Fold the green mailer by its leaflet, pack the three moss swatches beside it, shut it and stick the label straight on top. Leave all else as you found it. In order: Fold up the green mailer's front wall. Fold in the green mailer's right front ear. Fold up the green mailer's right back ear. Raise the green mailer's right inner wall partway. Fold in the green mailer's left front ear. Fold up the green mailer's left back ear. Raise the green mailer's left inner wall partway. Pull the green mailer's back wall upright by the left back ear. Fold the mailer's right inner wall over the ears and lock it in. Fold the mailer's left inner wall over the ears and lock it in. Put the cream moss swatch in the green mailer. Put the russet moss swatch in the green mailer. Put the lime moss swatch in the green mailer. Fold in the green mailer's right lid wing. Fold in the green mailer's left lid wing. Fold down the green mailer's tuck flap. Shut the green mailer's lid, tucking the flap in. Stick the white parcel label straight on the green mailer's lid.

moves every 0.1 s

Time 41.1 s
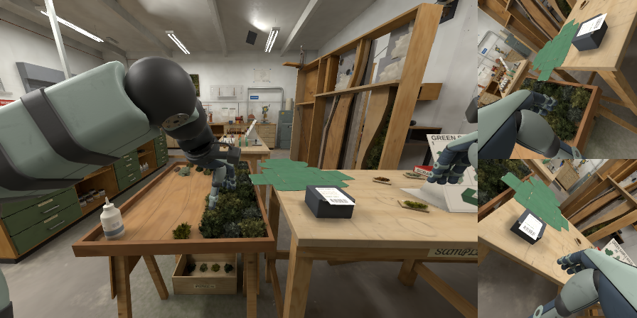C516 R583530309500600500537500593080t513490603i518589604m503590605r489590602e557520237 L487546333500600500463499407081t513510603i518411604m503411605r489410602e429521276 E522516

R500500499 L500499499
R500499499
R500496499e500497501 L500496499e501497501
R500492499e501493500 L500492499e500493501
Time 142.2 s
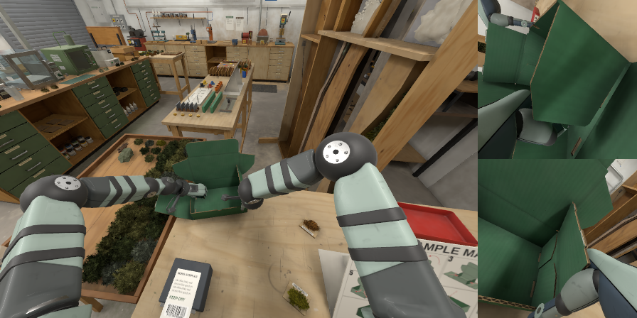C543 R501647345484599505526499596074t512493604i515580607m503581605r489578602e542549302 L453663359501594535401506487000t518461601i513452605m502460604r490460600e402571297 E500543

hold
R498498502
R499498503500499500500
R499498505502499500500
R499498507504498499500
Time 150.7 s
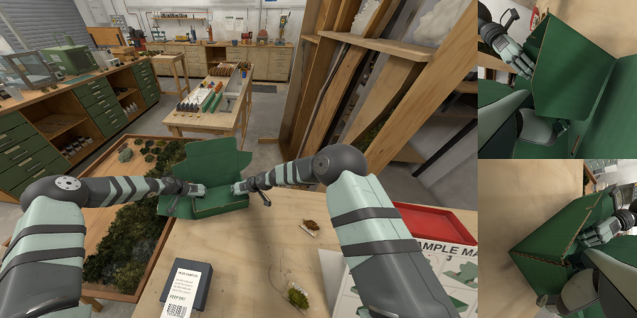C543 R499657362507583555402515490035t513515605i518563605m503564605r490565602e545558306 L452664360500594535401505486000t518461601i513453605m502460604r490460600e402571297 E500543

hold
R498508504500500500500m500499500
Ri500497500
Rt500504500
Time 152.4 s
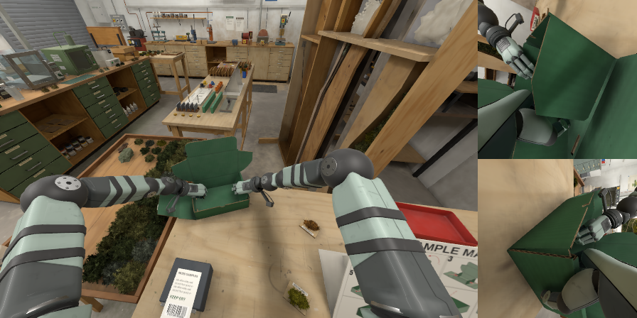C543 R499657363498585553401504490026t512523604i518560605m504564605r490559602e550561307 L452664359501594535401506487000t518461601i513453605m502460604r490460600e403571297 E500543

R497505500501500494500t500501500i500499500m500499500
R496505500501500494500t500501500i500499500m500498500
R495505500501500494500i500499500m500497500
R494505499501501495500t501497500i500501500m500499500r500499500
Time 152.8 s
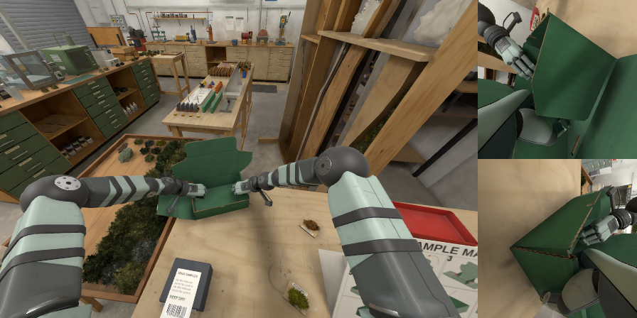C543 R499657363504584555401512490027t512521604i518560605m504562605r490559602e546559306 L452664359500594535401505486000t518461601i513453605m502460604r490460600e402571297 E500543

Rm500497500r500495500
R494505499500501498500m500496500
Rt501500500m500496500r500498500
Rt501506500i500497500m500499500
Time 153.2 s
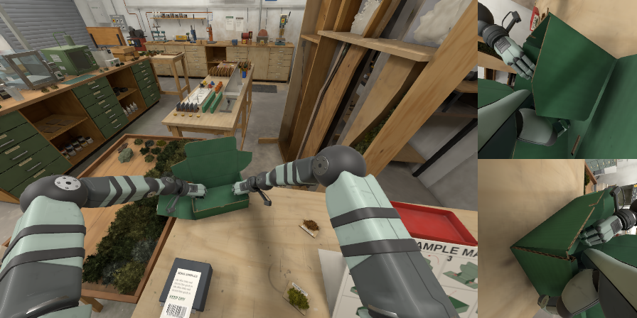C543 R499657363506583555402514490032t512516604i518561605m504559605r489556602e545559306 L452664359500594535401505486000t518461601i513453605m502460604r490460600e402571297 E500543

Rt501509500
hold
Rt501506499i500498499r500499500
R495505499i500497499m500499499r500498499
hold
Rt501502500
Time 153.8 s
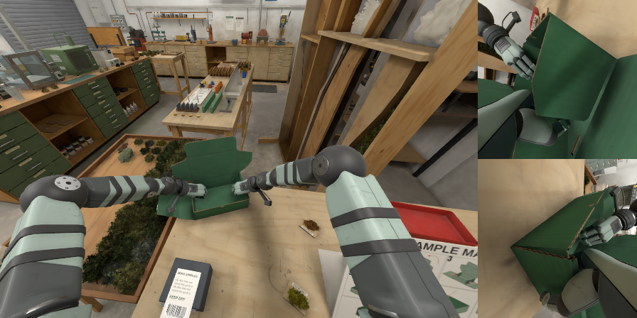C543 R499657363506583555402514489026t512520603i518559605m504559604r489556602e545559306 L452664359500594535401505486000t518461601i513453605m502460604r490460600e402571297 E500543

R496504499
hold
R497504499500501502500t501503500
R497504499499501506500
R498504500498501508500r500499500
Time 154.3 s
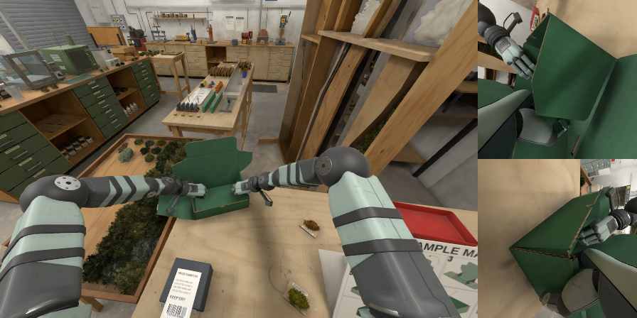C543 R499657363501584554401508489025t512521603i518559605m504559604r489556602e547560306 L452664359501594535401506487000t518461601i513453605m502460604r490460600e402571297 E500543

R499504500499501507500
R500504500500501504500t500502500
Rr500498500
hold
hold
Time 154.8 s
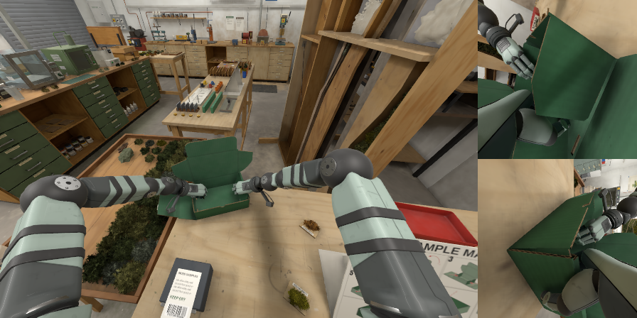C543 R499657362497585553401503489024t512522603i518559605m504559604r489556602e551562306 L453664359501594535401506487000t518461601i513453605m502460604r490460600e403571297 E500543

R499504500500501498500i500499500r500499500
R498504500501501496500t501500500i500501500r500500499
R497505500501501495500t500499500m500501500r500501500
R496505499501500495500
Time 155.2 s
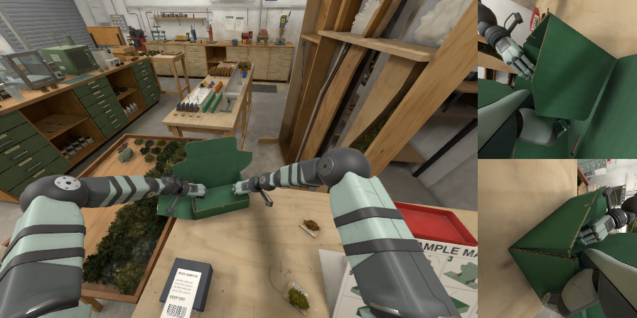C543 R499657363501584554401508490026t512521603i518560605m504559604r489556602e548560306 L452664359500594535401505486000t518461601i513453605m502460604r490460600e402571297 E500543

R496504499501500494500t500501500
R495504499501501494500t501498501i500502501m500500501
Rm500497501
Rm500496501
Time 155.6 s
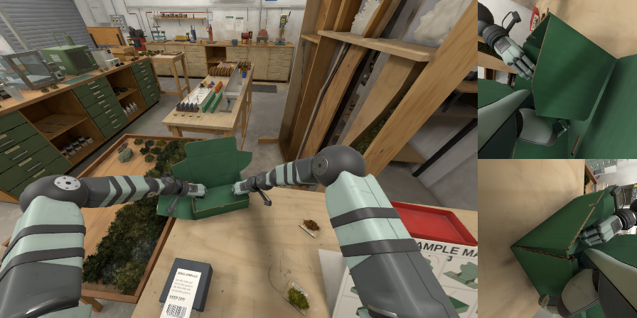C543 R499657363507583555402514490032t511516604i518562605m504560605r489557602e545559306 L452664359500594535401505486000t518461601i513453605m502460604r490460600e402571297 E500543

Rt502509499i500496499m500500499r500499500
Rt502511499m500501499
Rr500498500
R495504499500501499500t501505500m500499500r500498499
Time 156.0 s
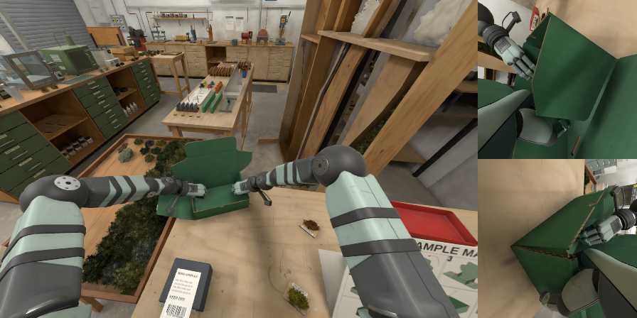C543 R499657363506583555402514490026t512521604i518560605m503560605r489557602e545559306 L452664359500594535401505486000t518461601i513453605m502460604r490460600e402571297 E500543

Rt500503500i499497500r500497499
hold
R495504498
hold
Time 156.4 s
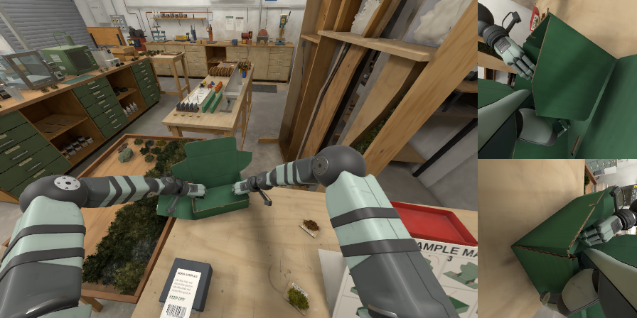C543 R499657363506583555402514489025t511521604i517559605m503559605r489556602e545559306 L452664359500594535401505486000t518461601i513453605m502460604r490460600e402571297 E500543

R496504499499501502500
R497504499499501506500
R498504499499501508500r501499500
R499504499499502507500
